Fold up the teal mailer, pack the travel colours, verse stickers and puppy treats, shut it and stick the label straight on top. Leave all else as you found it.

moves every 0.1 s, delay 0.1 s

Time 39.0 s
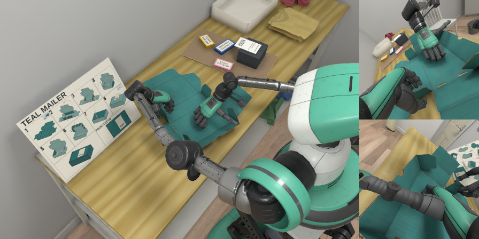C554 R537788453508599507416511446065t622501531i523580605m504580607r487579606l468569591e635743460 L488772455505600493421500439035t515478624i521428626m504428626r488427622l473426609e506723375

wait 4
L500501501
hold
L500501500
hold
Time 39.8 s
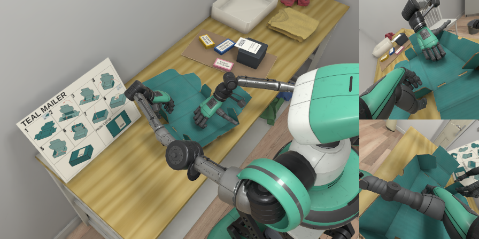C554 R537788453508599507416511446065t622501531i523580605m504580607r487579606l468569591e635743460 L488772455505600493421500439035t515478624i521428626m504428626r488427622l473426609e506723375

hold
Lt502486501i501507501
Lt502480499i501512498
Lt503478497i500514497
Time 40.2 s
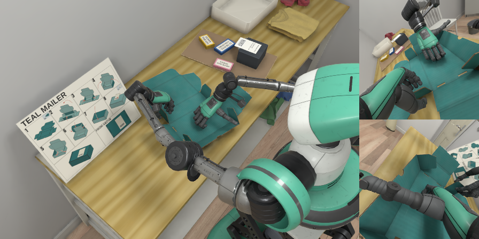C554 R537788453508599507416511446065t622501531i523580605m504580607r487579606l468569591e635743460 L488772454505600493421500439026t516471625i522432626m504428626r488427622l473426609e506723375

Li499514496
Li499511497
Lt500493498i499512496
Lt500489496i499513495
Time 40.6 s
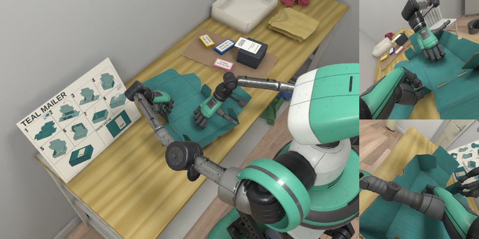C554 R537788453508599507416511446065t622501531i523580605m504580607r487579606l468569591e635743460 L488772454506600493421500439007t517458623i521444624m504428626r488427622l473426609e506723375

Lt501485494i499514494
Lt501483492i498515493
Lt500481492
Lt500479491
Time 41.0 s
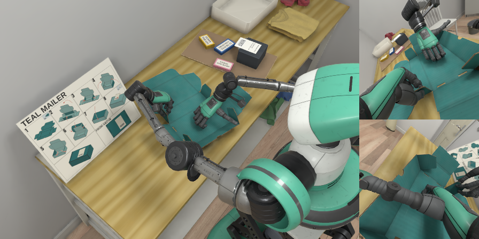C554 R537788453508599507416511446065t622501531i523580605m504580607r487579606l468569591e635743460 L488772454506600493421500439006t516457623i519445623m504428626r488427622l473426609e506723374

hold
L499500503501500501500
L499500506502502502500
L499499508505504504500
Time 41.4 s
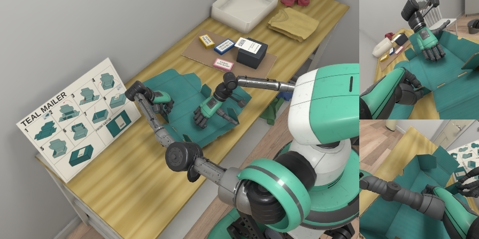C554 R537788453508599507416511447065t622501531i523580605m504580607r487579606l468569591e635743460 L488772455504600494420500440005t515456623i518444624m504428626r488427622l473426609e506723375

L501497504508503506500
L502496497511501508500e485526464
L504495492513500509500e485527458
L507494489515500511500e488527454
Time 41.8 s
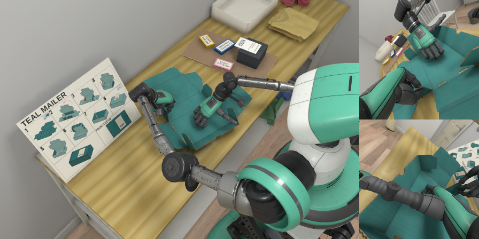C554 R537788454508599507416511447064t622501531i523580605m504580606r487579606l468569591e635744461 L489771455493599508419500442005t515456623i518444624m504428626r488427622l473426609e501732363

L509495487519500514500e492527447
L511497484522500515500
L512498483522500516500
L513501484521501515500
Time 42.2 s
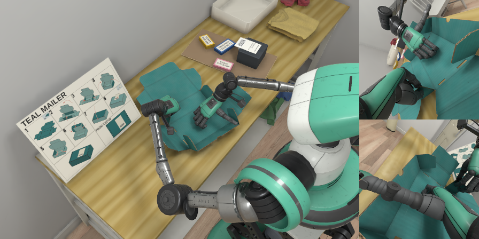C554 R537788452508599506417510446065t622501531i523580605m505581606r487579606l468569591e635744460 L493770449472589537419499441005t515456623i518444624m504428626r488427622l473426609e500743339

L513503485519501514500
L512504486513501509500
L511506487503501502500
L510508489496501497500
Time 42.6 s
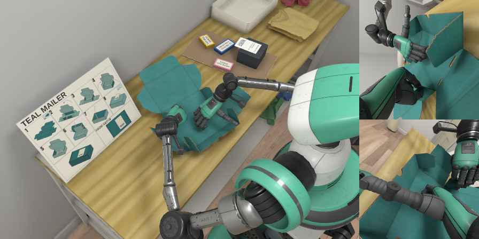C554 R537788452508599507417510445065t622501531i523580605m506581606r487579606l468569591e635744460 L497771444461576553419500441005t514456623i518444624m504428626r488427622l473426609e502747324

L510511490492501494500
L509513491489501492500
L507516492488500492500
L506519493489500493500
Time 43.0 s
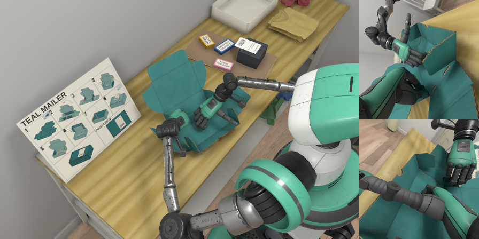C554 R537788452508599507417511445065t622501531i523580605m506582606r487579606l468569591e635744460 L500775439468584544419500441004t513455623i517442624m504428626r488427622l473426609e501747325

L505521494492501495500
L503518496494501496500
L501513499
hold
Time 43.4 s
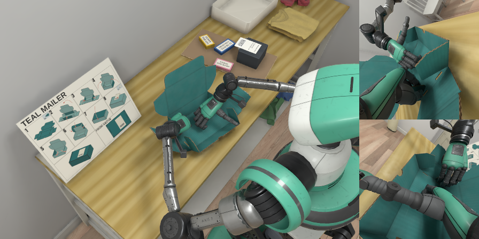C554 R537788452508599507417511445065t622501531i523580605m506582606r487579606l468569591e635744460 L502779437473588538419501441004t514454622i517442624m504428626r488427622l473426609e502747325

hold
hold
L500509500503500504500
L501512499507500507500
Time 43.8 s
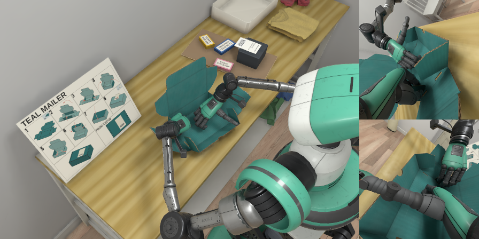C554 R537788452508599507417511445065t622501531i523580605m506582606r487579606l468569591e635744460 L502780437471587540419500441004t514454622i518442624m504428626r488427622l473426609e502748324

L501513498509501509500
L501512499509501508500
L500510500505500505500
hold
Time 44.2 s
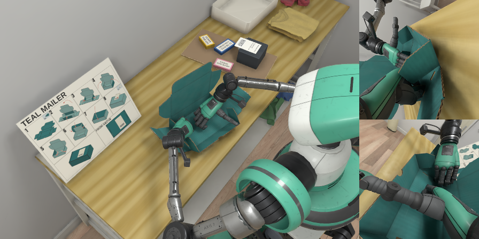C554 R537788452508599507417511445065t622501531i523580605m506582606r487579606l468569591e635744460 L503781436462577552419500441004t514454623i518442624m504428626r488427622l473426609e504749317

hold
R502503504
R502495504
R504483505
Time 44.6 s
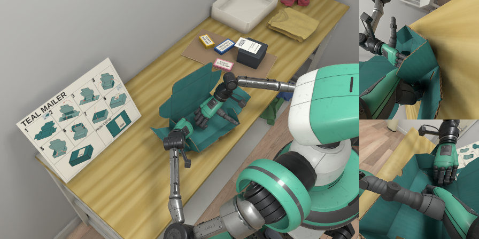C554 R538787453510599507417512446067t622501531i523580605m505584610r487579606l468569591e635743461 L503781437462577552419500441004t514454622i518442624m504428626r488427622l473426609e504749316

R506472505500500500500
R513474502497499509500
R519485497493498518500
R522497494490497524500
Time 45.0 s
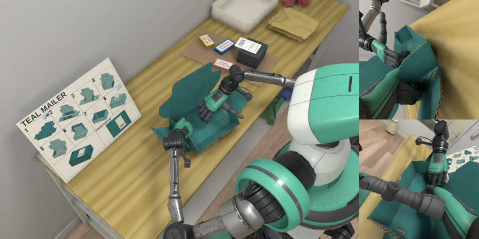C554 R543777453497600503417499444067t622501531i523580605m505584611r487579606l468569591e645742462 L503781437462577552419500441004t514454622i518442624m504428626r488427622l473426609e504749316

R522504492489496527500
R522507492489496527500
R520508493490497526500
R512512497494499517500e525506483
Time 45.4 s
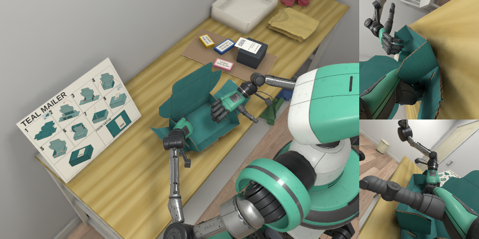C554 R551779449459590487428459443067t622501531i523580605m505584611r487579606l468569591e667745453 L503781437462577552419500441004t514454622i518442624m504428626r488427622l473426609e504749316

R504516500
R499517501
R498516501499500500500
R496511505498499499500
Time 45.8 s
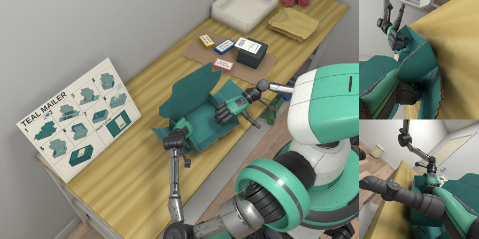C554 R552785449454588485431454444067t622501531i523580605m505584611r487579606l468569591e669748450 L503781437462577552419500441004t514454622i518442624m504428626r488427622l473426609e504749316

R492507509497499498500
R489505512497498497500
R489505513497498497500
R489507514497498497500
